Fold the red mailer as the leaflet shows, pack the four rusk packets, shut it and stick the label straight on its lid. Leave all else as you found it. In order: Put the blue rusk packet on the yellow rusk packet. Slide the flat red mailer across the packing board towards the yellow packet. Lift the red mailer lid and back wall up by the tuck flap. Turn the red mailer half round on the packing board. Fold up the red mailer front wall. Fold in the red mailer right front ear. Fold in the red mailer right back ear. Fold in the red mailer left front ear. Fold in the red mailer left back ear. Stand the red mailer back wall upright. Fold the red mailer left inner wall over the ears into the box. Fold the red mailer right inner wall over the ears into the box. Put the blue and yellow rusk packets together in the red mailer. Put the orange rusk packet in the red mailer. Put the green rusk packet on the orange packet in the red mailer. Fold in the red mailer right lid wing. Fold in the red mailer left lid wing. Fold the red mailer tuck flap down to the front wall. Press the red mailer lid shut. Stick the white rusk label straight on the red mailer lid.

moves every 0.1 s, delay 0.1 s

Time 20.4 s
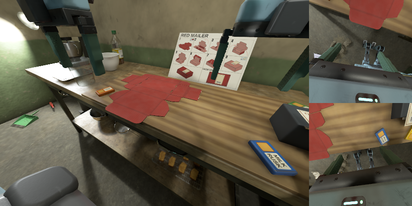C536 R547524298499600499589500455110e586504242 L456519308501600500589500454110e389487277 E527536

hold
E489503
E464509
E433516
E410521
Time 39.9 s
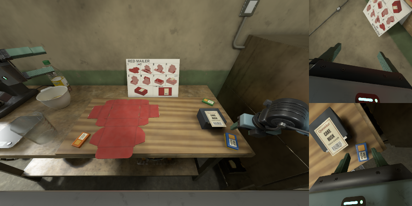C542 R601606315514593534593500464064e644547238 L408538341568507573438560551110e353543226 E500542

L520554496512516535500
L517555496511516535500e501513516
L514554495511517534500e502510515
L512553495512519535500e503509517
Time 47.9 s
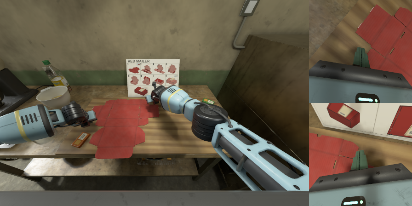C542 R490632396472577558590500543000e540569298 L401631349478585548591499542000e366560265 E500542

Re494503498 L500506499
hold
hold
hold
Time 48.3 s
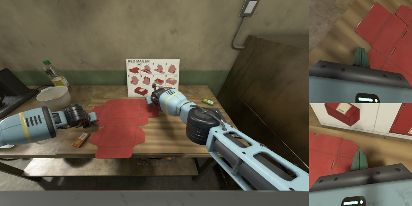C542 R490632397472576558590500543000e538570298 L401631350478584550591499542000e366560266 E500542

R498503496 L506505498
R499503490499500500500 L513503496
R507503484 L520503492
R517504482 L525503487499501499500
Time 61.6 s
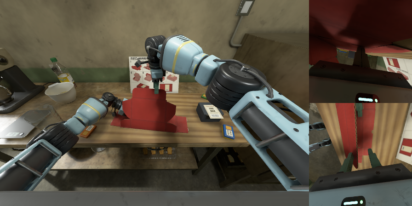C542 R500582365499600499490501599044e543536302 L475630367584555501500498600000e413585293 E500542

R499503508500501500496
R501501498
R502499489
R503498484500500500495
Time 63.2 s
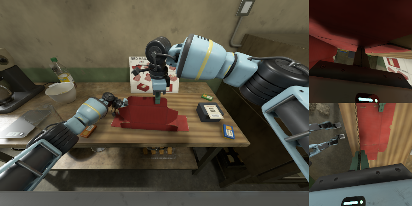C542 R502578335500600500492500600005e572533303 L475630367584555501500498600000e414585293 E500542

R503504501 L495497499
R503503500 L489481499
R502503498 L478471500
R501502497 L467471500
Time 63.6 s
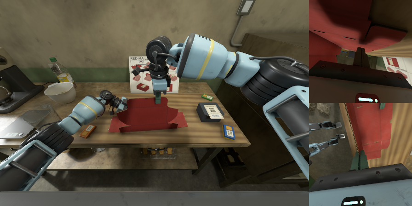C542 R502578334500600499491501600002e572533302 L470622366582557501500499600000e407582291 E500542

R501501497 L460478499
R501501498500499500500 L459480500
R506500499500492500500 L458482500
R511500501499485500500 L458482499
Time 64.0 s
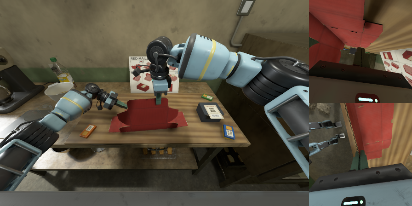C542 R504578333500600500486500599002e574533302 L452613366582557501499499600000e398577289 E500542

R514501502499481500500 L458481499
R513502503499480499500 L460482500500501500500
R512501504500481500500 L472488500503504501500
R511501505500481500500 L485493500507507503500
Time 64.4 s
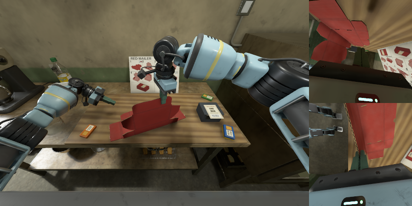C542 R509578335500600500458500591002e579534302 L436605367582557500502497600000e394571289 E500542

R511501506499481499500 L492496500509509504500
R511501507499481499500 L492496500509510504500
R509501508500481500500 L492496499509510503500
R507502508500481500500 L492496500509509503500
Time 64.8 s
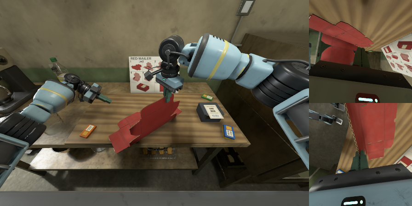C542 R514578337500600499434500575002e581535301 L433603366579562497516484597000e394568290 E500542

R506502509500480499500 L492496500509509504500
R506501509500480499500 L492495500509509504500
R505501510500481500500 L492495499509509503500
R504501510500481500500 L491495500508509503500
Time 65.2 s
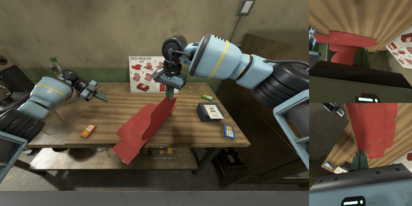C542 R516578341500600499415500553002e581535301 L429601366575566496530472591000e394565291 E500542

R502501510500481500500 L492495500509509504500
R501501511500481499500 L492495500509509504500
R499501511500481499500 L491495500509509503500
R498500510500480500500 L492495500509510503500
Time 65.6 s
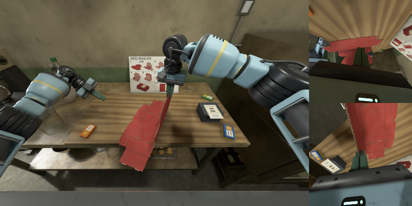C542 R516578346500600499404500527002e578536302 L426598367571571496543462582000e394562292 E500542

R498501510500480500500 L492496499509510504500
R497501511500481500500 L492495500509509504500
R495501511500481500500 L491494500509509503500
R493500510500481500500 L492495498508509503500
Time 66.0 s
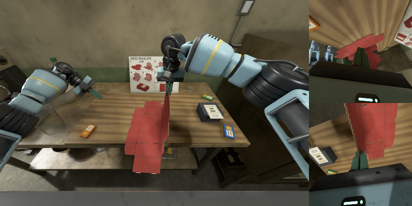C542 R515578350500600499400500498002e574536303 L422596366566575496556454569000e393560292 E500542

R492500509500482500500 L498500489508509503500
R493500508500482500500 L504504479509508503500
R492500507500482500500 L507507473509508503500
R490500507500482499500 L508506470509509503500
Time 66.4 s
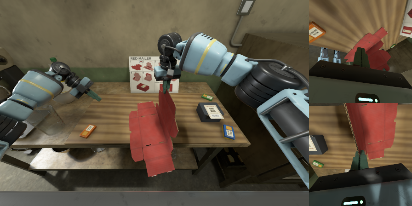C542 R512578354499600499404499471002e569536303 L423596359562579498566449555000e383564283 E500542

R489500507500481499500 L509507469509510503500
R488501507500480500500 L509507469509510503500
R487501506500481500500 L509507469509510503500
R486500505500481500500 L508507470509510503500
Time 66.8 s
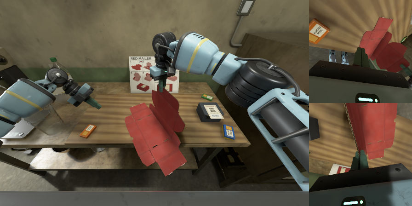C542 R507578357500600499416499445002e561535304 L426599346558582501576446537000e373567272 E500542

R486500503500481500500 L508507470509510503500
R485500502500481500500 L508507470509510503500
R484501502500480499500 L508507470509510504500
R484500501500480499500 L508507470509510504500
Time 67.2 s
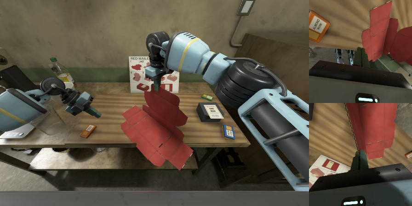C542 R500578358500600499436499423002e552535303 L430602333553584505583447518000e366567262 E500542

R483500499500481500500 L508507470509510503500
R483500498500481500500 L509507470509509503500
R483500497500481500500 L517508481506507502500e496497492
R483500497500481500500 L529511496
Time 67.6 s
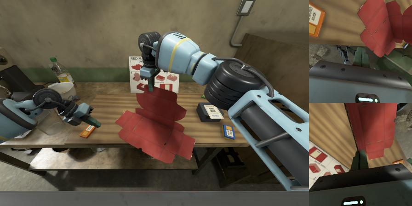C542 R493578358500600499460499408002e545535302 L435606322550586509586449500000e362566254 E500542

R483501496500481500500 L537514507500501500500
R483502495500481500500 L539516509500500500500
R482501493500480500500 L538514509
R483502491500481499500 L537513508
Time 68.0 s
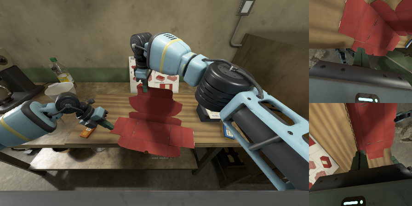C542 R485578355500600499488499401002e538535300 L451612325550586509586449499000e369573264 E500542

R488502493500486500500 L537514508
R495502497 L538514509
R499501500500499500500 L536513508
R500501500 L532512507
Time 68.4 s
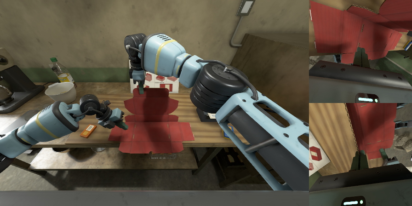C542 R482579353500600499501499400002e535535299 L467617328551586509586449499000e380580274 E500542

L522509505
L513505503
L506502502
hold
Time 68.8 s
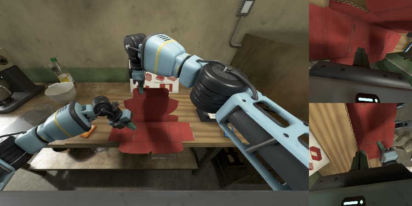C542 R482579353500600499501499400002e536535300 L474620330551586509586449500000e385582277 E500542

L501500500
hold
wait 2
L513510507
L526520513
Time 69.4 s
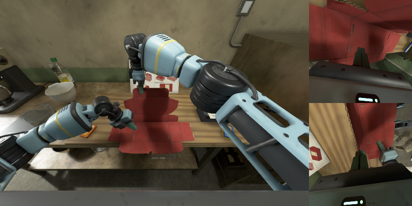C542 R482579354500600499501499400002e536535300 L476621331551586509586449500000e387583279 E500542

L528523513
L520519510
L511515505
R500501500500500500516 L504513502
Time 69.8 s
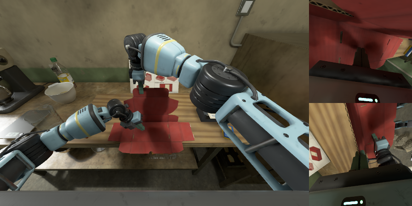C542 R482579353500600499501499400002e536535299 L485629335551586508586449500000e395587282 E500542

R500501502 L500512500
R500501504500500500533 L500514500
R500501506 L500514500
R500501507
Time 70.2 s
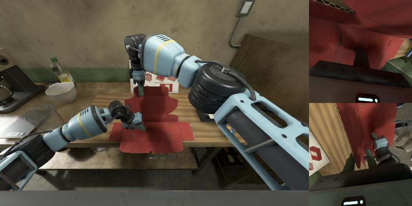C542 R482579355500600499501499400036e534535300 L485631336551585509586448499000e396588283 E500542

R500500505
R502497503
R512488500
R522478498
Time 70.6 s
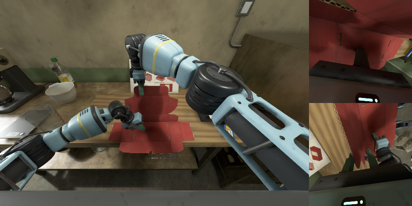C542 R484578355500600499501499400036e536534300 L485631336552585509585448499000e396588283 E500542

R527473498
R527475496500499500483
R527488489500491500500
R527501481500483500500
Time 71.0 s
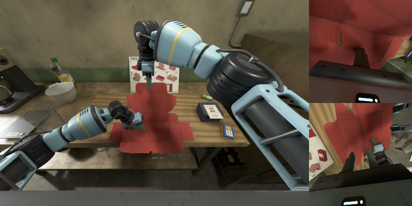C542 R495568352500600500506500400021e552530303 L485631336552585509586448499000e396588283 E500542

R529509476499479500486
R532511471499474500500
R536515465499469499495e556505496
R531524461502468498500e552504492
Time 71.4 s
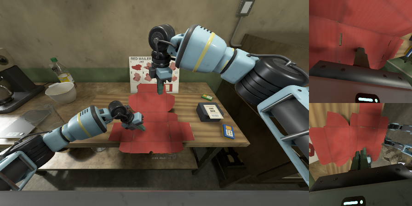C542 R509573339500600500542500409000e575533303 L485631336552585509586448499000e396588282 E500542

R522533460506470497500e543509491
R512540460509471497500
R507545460510472496500
R503546461511472496500
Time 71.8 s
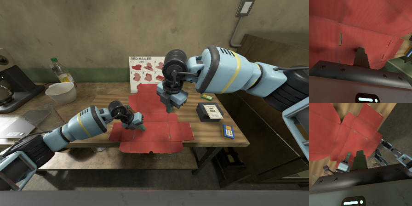C542 R515589322502599514576507436000e590539300 L485631336552585509586448499000e396588283 E500542

R500547463512473496500
R493549468514476495500
R486550473517481494500
R481551476520483494500
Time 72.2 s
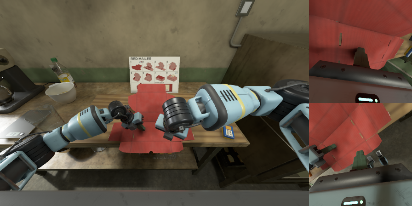C542 R513610307501593536594511469000e588548301 L485631336551585509586448499000e396588283 E500542

R478551478521483494500
R478548481520484495500
R480543483518486496500
R486531488512490497500
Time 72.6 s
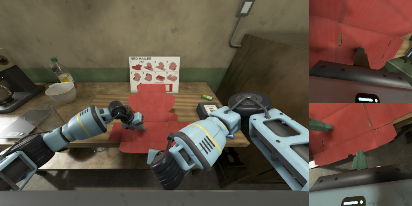C542 R504630298497579562599509494000e568562304 L485631336551585509586448499000e396588283 E500542

R492517494507495498500
R497508499503498499500
R499504501501499500500
hold
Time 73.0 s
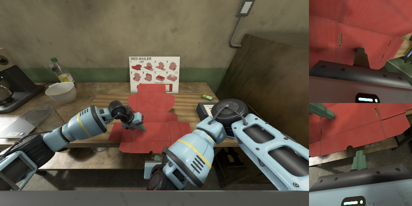C542 R502635296495574567600507500000e562566303 L485631336551585509586448499000e396588283 E500542

hold
hold
R500501501
R500506503
R498518509
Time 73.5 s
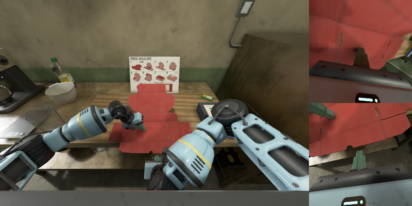C542 R502636296495574567600507500000e562566303 L485631336551585509586448499000e396588283 E500542

R496523515
R497516520
R499502519499499500500
R501486510497499500500
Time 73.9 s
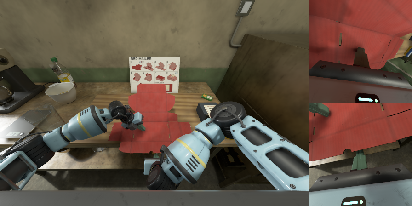C542 R500642303495575566600507500000e563567303 L485631336552585509586448499000e396588283 E500542

R500475503494500500500
R500472503493500500500
R500472508492499500500
R500473514491499500500
